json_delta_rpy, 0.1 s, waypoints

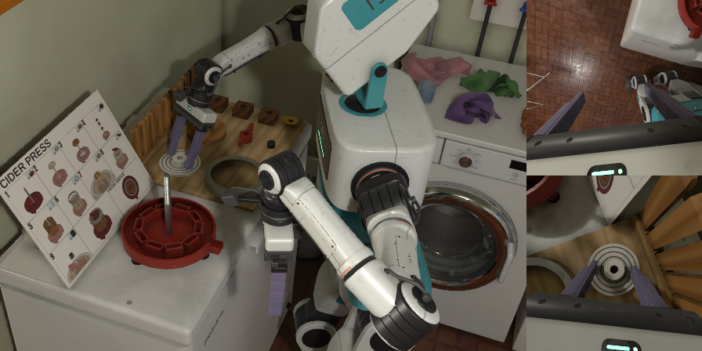R 477 -344 35, 30 22 -93, 60 -80 0, 73. L 270 340 259, 0 0 -100, 0 -100 0, 128. Base. Camera 377 1271 1243, -6 -78 -62, -100 5 5

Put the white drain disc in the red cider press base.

{"right": {"position": {"x": 0.2, "y": 0.0, "z": 0.3}, "grip": 0.26}, "left": {"position": {"x": 0.1, "y": 0.5, "z": -0.1}}}
